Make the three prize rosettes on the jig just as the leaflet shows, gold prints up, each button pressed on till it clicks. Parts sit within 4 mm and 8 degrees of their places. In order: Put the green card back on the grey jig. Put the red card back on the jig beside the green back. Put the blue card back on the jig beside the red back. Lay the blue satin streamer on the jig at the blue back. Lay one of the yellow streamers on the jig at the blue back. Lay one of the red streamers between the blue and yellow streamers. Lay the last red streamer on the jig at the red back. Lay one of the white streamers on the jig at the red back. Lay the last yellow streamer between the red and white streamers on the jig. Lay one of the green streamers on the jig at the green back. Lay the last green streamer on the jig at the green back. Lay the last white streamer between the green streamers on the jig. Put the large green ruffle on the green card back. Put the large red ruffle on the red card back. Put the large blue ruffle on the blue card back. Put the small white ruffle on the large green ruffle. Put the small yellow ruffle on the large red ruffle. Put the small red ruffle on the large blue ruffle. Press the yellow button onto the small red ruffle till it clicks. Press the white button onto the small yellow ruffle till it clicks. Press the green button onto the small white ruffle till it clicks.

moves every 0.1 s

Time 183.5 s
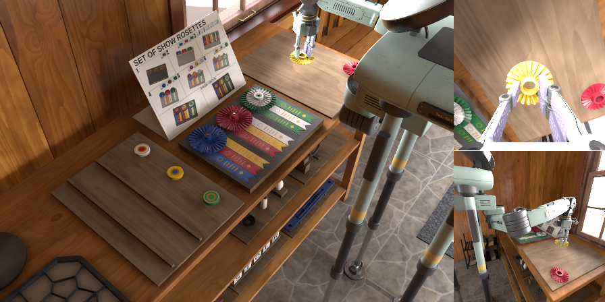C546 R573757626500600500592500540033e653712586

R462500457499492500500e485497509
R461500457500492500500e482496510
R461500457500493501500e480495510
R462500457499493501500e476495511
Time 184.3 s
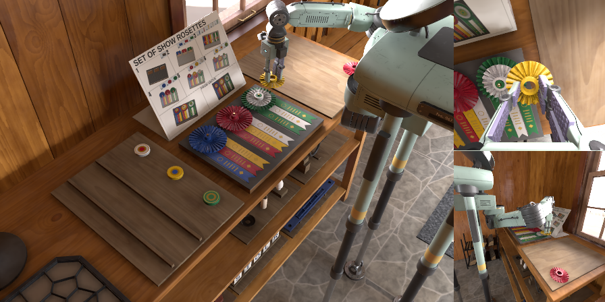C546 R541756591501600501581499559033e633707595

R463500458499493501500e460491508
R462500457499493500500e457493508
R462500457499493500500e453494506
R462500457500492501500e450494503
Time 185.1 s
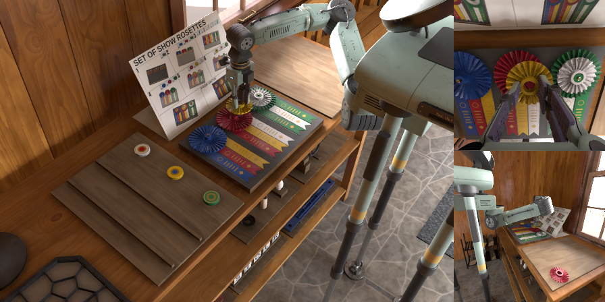C546 R511757556501600500566500575033e594701597

R484516483500497501500
R494513494500499501500
hold
hold
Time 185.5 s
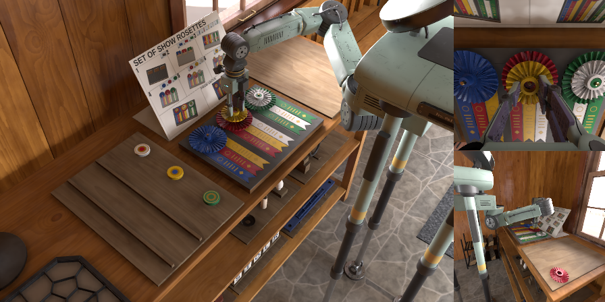C546 R508762553500600500565500576033e587703597

R501500500
hold
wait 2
R500501500
R500503500
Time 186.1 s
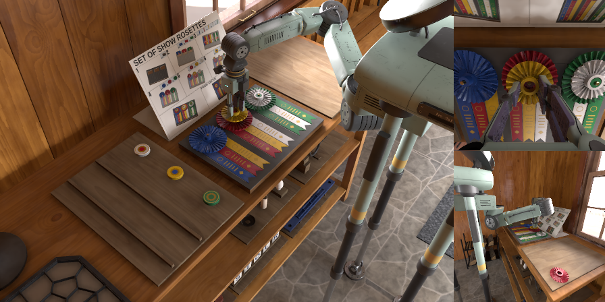C546 R508762553500600500565500576033e588703597

R500504500
R500504501
R500503501
R500503500
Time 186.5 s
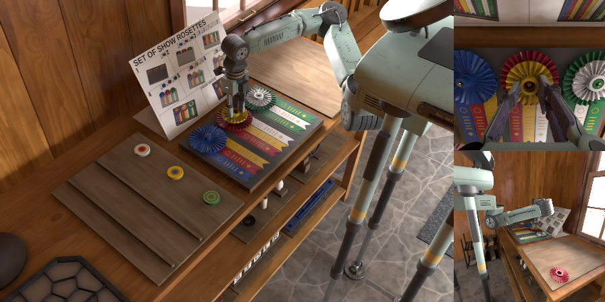C546 R508763554500600500565500576033e588704597

hold
R500502500
hold
R500502500
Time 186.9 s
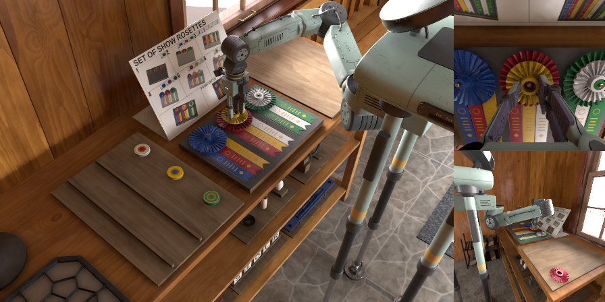C546 R508764553500600500565500576033e588704597

R499502500
R499504500
R500505500
R500505500
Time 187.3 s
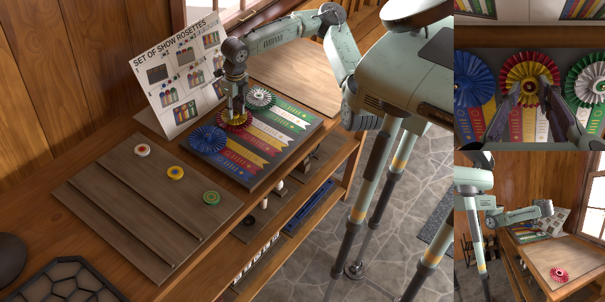C546 R508766553500600500565500576033e587705597

R500504500
hold
hold
hold
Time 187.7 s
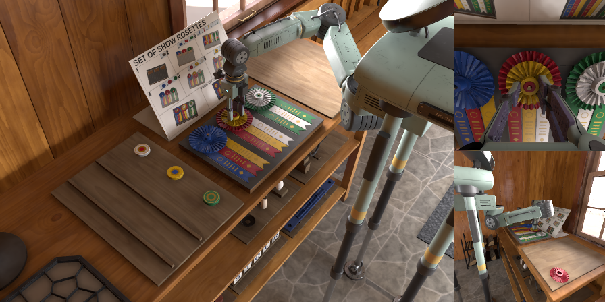C546 R508767553500600500565500576033e587705597

R500500500500500500510
hold
hold
hold
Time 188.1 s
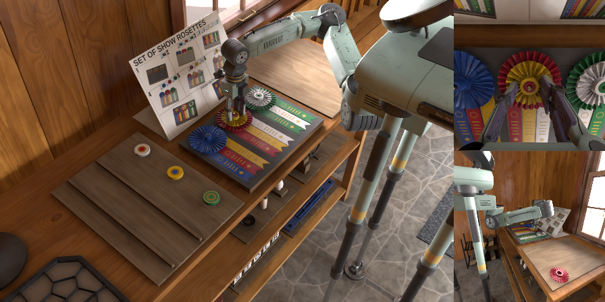C546 R508767553500600500565500576043e587705597

hold
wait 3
R504486502e507491499
R510473506500501500500e514486498
R524473515500504500500e531488501
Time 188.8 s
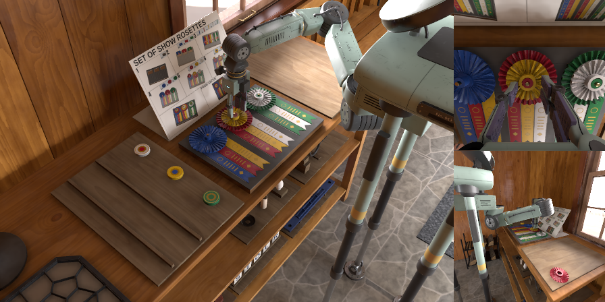C546 R510761554500600500566500575043e590702597

R537482524500506500500e547495503
R545492530500507500500e557501503
R548497531500508500500e560505500
R549500531500508499500e560506496
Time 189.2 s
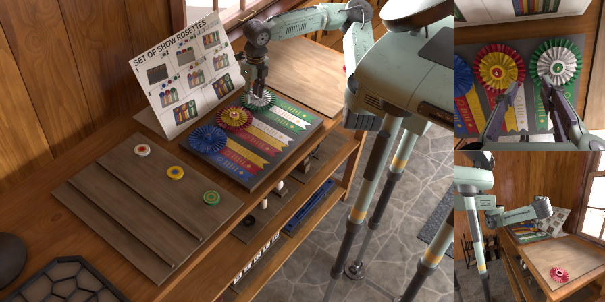C546 R527756565499600500573501569043e611702598

R550501532500508499500e560509492
R550500532500508499500e559511489
R548500531500508499500e555512486
R548500531500508499500e553511482
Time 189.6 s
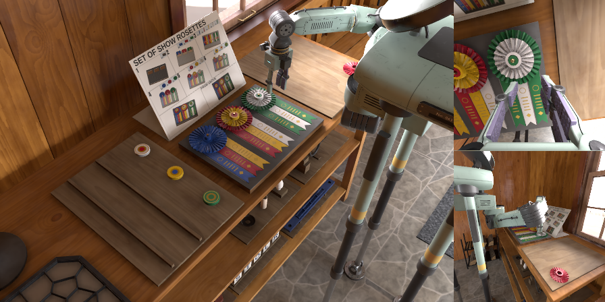C546 R547756578499600500580501560043e636706593

R549501532500508499500e551510478
R549500532500508499500e548511476
R549500532500508499500e544512475
R549500532500508500500e540509472
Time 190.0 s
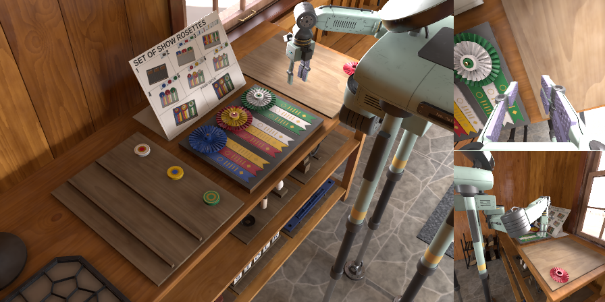C546 R567757591500600500586501550043e656712584

R549500532500508500500e538494466
R548500531501507499500e532491467
R548500531501507499500e526499472
R548500531500508499500e523506476
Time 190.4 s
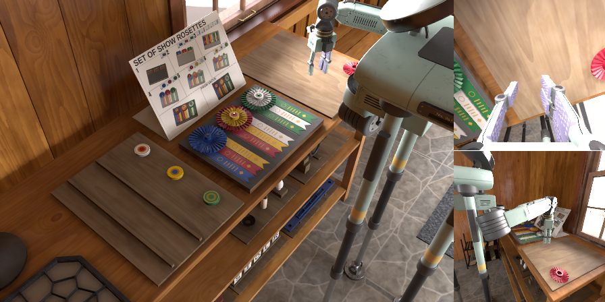C546 R588757604499600500591501541043e671711570

R548500531500508499500e519506479
R549500531501508499500e516507481
R548500531501508500500e513506483
R549500532500508500500e511504485
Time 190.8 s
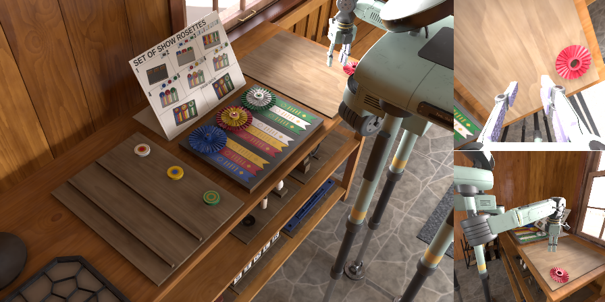C546 R608757617499600500595501530043e678714562

R548501531500507499500e508503489
R546509530501507499500e506507493
R540518527501507499500e506511494
R527525519e504512497
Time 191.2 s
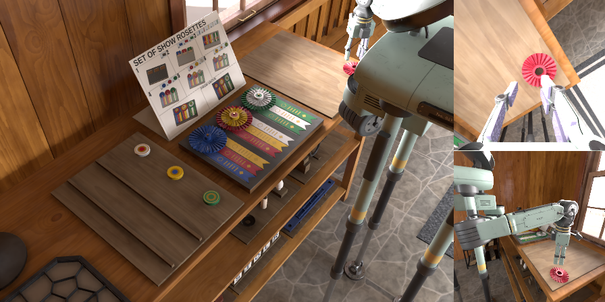C546 R627760629500600500598501520043e681717558

R512526509500502500500
R502517502
hold
R499501500501500499500
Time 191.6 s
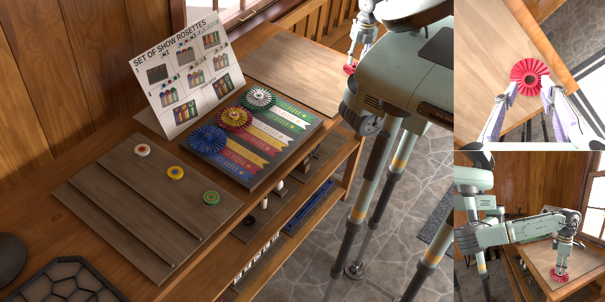C546 R630767631499600499598501518043e681721558

hold
R500500500
hold
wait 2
R500507502
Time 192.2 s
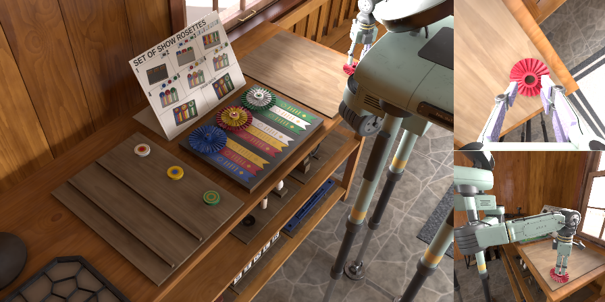C546 R630767631500600500598500518043e681721558

R501514503
R501517502
R501513501
R500507500
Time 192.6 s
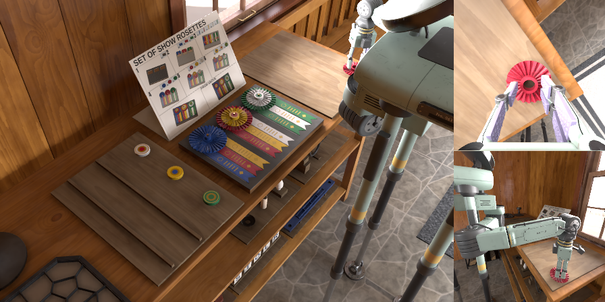C546 R631773632500600500598500518043e682724558

R500503500
hold
R500500500500500500486
hold
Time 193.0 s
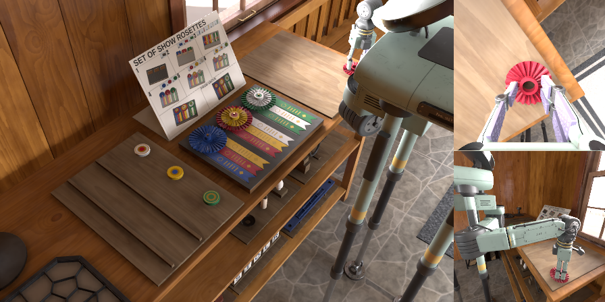C546 R631773632500600500598500518042e682725558

hold
hold
hold
hold
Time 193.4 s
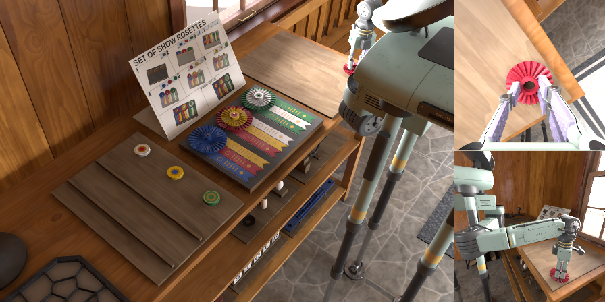C546 R631773632500600500598500518033e682725558

R500500500500500500495
hold
hold
hold
hold
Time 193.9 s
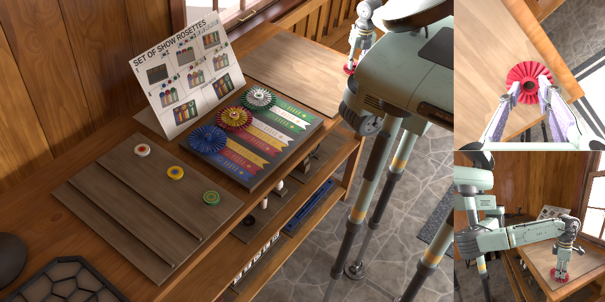C546 R631773632500600500598500518033e682725558

R500485500e499490500
R498470498e498482500
R489459492500499500500e496479502
R477461484500497500500e496479501
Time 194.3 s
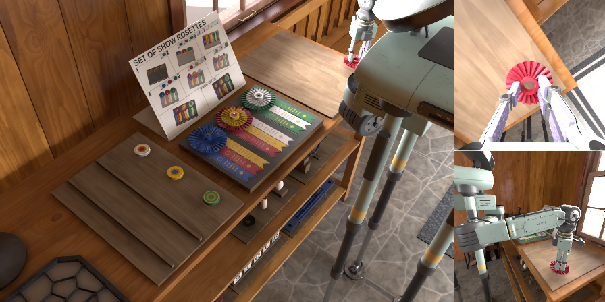C546 R628761630500600500598500519033e681719558

R465474475500495500500e495484503
R458490469499494500500e495492505
R453499466499494501500e494497508
R452500465499494501500e492496511
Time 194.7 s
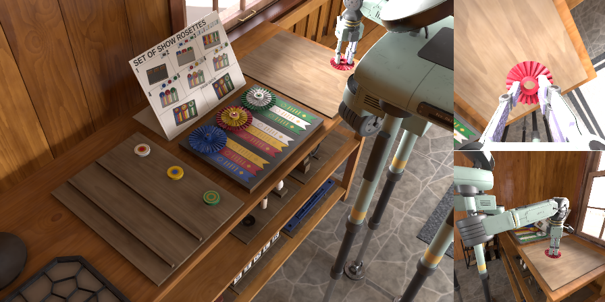C546 R610757617500600500596500527033e679714560

R453500465499493501500e490495513
R453500466499493500500e487494517
R452501466500493500500e483493520
R452500465500494501500e480491521
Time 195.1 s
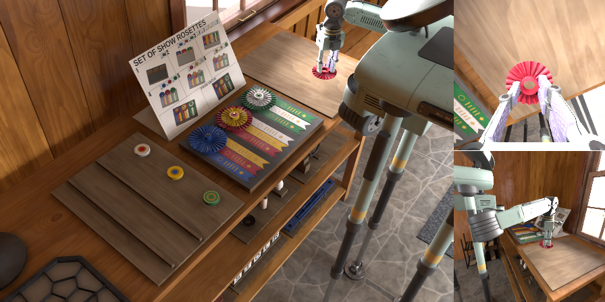C546 R591757603501600501593499536033e673711567

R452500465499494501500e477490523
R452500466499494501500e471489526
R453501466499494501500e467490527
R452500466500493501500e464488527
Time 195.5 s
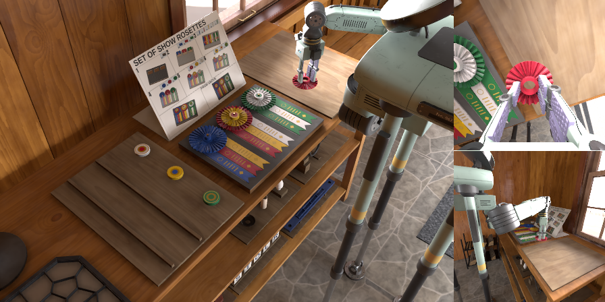C546 R571757589500600500590500544033e662706577

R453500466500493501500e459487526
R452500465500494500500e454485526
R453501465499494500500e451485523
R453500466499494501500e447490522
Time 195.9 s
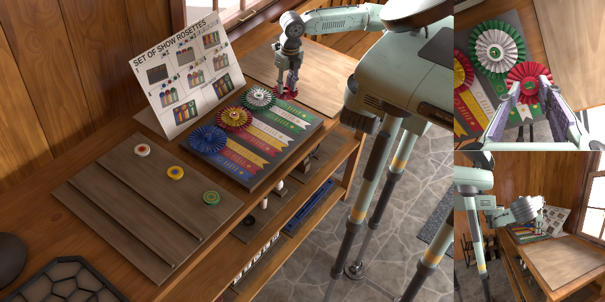C546 R552757575501600500585499552033e643700588

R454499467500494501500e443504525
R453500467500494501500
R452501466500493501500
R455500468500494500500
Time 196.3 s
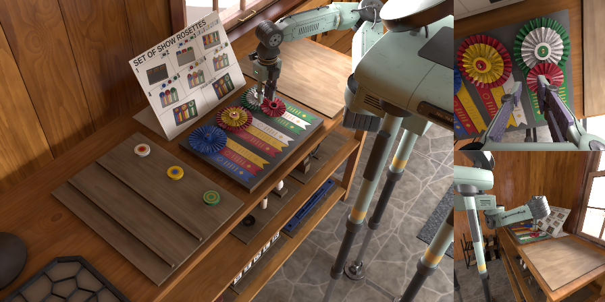C546 R532757561500600500580499560029e618700596

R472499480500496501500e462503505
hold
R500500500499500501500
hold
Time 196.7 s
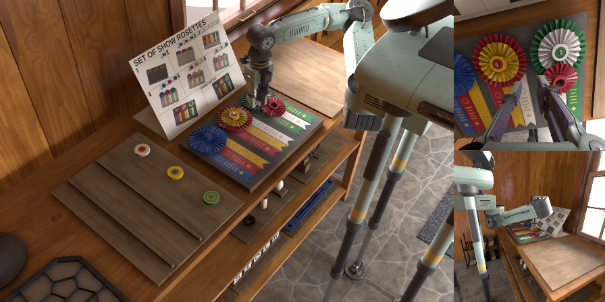C546 R527756557500600500579500562029e608701597

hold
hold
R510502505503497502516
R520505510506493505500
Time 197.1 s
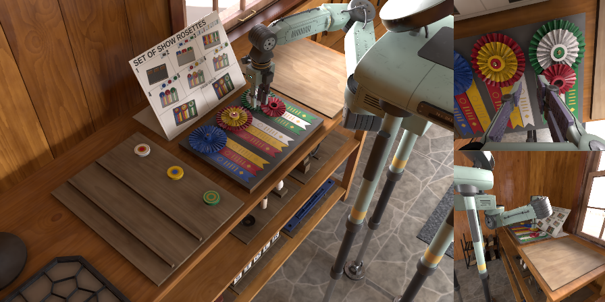C546 R530757559498600502577500564030e610701598

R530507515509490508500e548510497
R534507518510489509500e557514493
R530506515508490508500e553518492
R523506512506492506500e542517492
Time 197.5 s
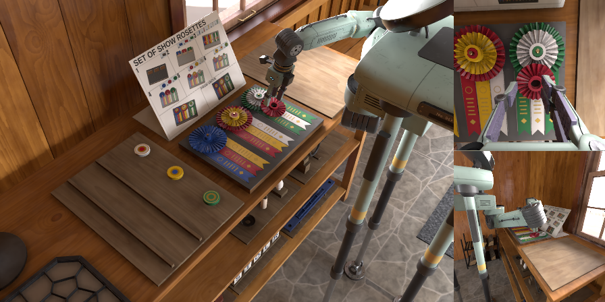C546 R542760565485598513567500574045e631707595

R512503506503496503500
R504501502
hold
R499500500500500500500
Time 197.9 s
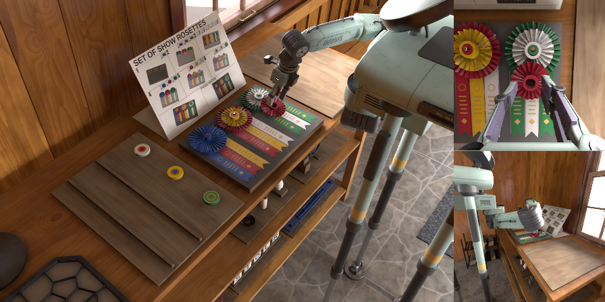C546 R544760566483597515565500576045e637709594

R500500500
hold
hold
R500508501499500499500
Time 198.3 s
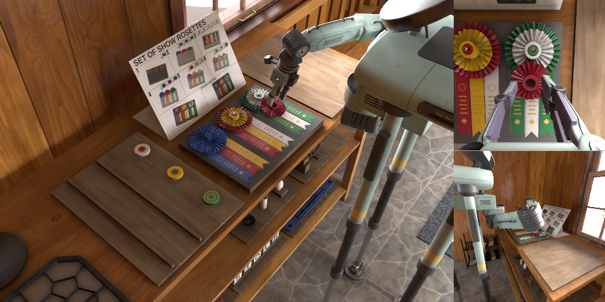C546 R544761566483597515565500576045e637709594

R501515502499500498500
R501517502
R500514501
R500507500
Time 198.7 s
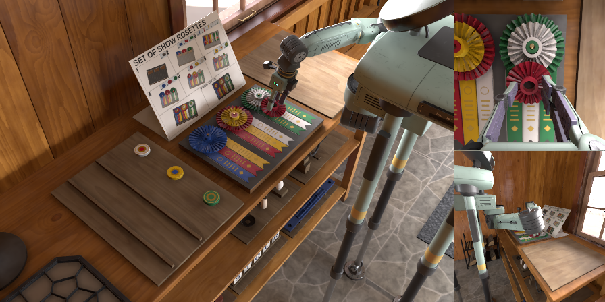C546 R544767567484598514565500576045e636712595

hold
R501500500
R501500500500500500485
R500500500
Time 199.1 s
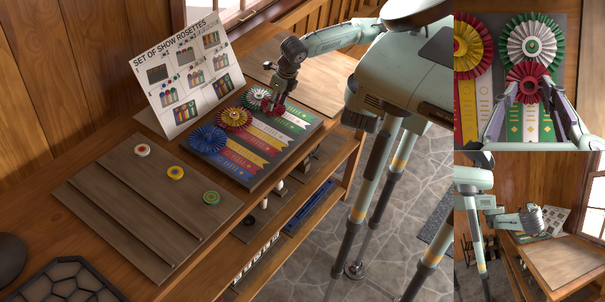C546 R544767567484598514565500576043e637713595

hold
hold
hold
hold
